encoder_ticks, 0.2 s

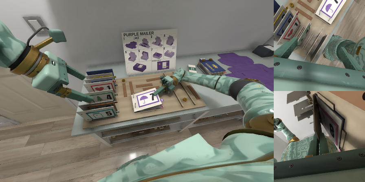R joints 53 60 -68 79 -59 98 -45, 417 -247 68, -24 94 -22, -6 -24 -97, 4. L joints 121 44 -96 121 130 -73 16, 416 68 266, 8 -46 -88, -99 -17 0, 110. Torso joints 296. Base. Head -21 51. Camera 154 -27 505, 58 -22 -78, -36 -93 0
2650,2729,1276,2941,1374,3168,1539,4,3421,2548,956,3429,3529,1217,2232,110,296,0,0,2048,1809,2631

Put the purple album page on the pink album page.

2649,2730,1277,2944,1375,3167,1541,16,3421,2548,956,3429,3529,1217,2232,110,296,0,0,2048,1810,2631
